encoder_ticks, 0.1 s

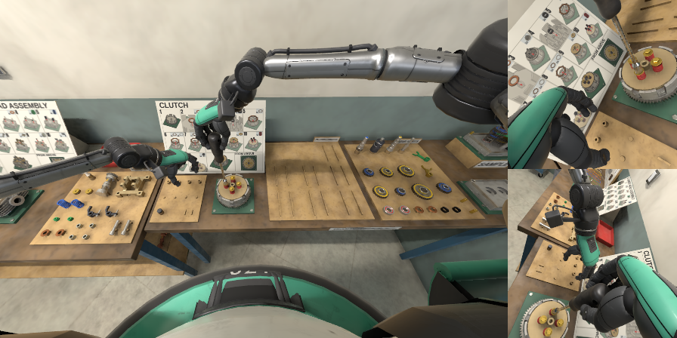R joints 100 26 -100 100 98 -47 -1, 425 83 275, 0 -2 -100, 29 96 -2, 23, tips 15 29 124, 21 68 125, 4 67 125, -13 63 122, -28 64 109. L joints 63 70 -86 111 68 -37 10, 446 217 113, -2 -1 -100, -80 60 1, 60, tips 15 -9 124, 23 -84 126, 6 -84 125, -10 -41 66, -21 -39 59. Torso joints 412. Base. Head -3 51. Camera 79 -3 596, 62 -3 -78, -5 -100 0
3182,2341,914,3182,3159,1513,2041,23,15,29,124,21,68,125,4,67,125,-13,63,122,-28,64,109,2768,2841,1069,3309,2819,1625,2161,60,15,-9,124,23,-84,126,6,-84,125,-10,-41,66,-21,-39,59,412,0,0,2048,2014,2627

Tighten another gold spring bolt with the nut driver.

3231,2330,871,3257,2940,1498,2465,8,17,46,119,20,55,122,5,60,123,-13,63,122,-28,64,109,2768,2841,1069,3309,2820,1625,2160,60,15,-9,124,23,-84,126,6,-84,125,-10,-40,66,-21,-39,59,412,0,0,2048,2014,2626
